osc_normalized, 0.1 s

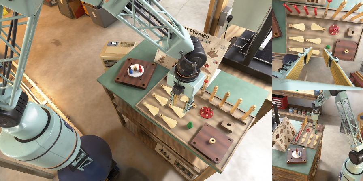R 584 -533 169, 0 2 -100, -4 -100 -2, 52. Base. Camera 194 -720 903, 36 47 -81, 66 -74 -13

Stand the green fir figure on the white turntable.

[-0.004, -0.131, -0.060, -0.004, 0.003, 0.016, 0.41, 0.000, 0.000, 0.000]
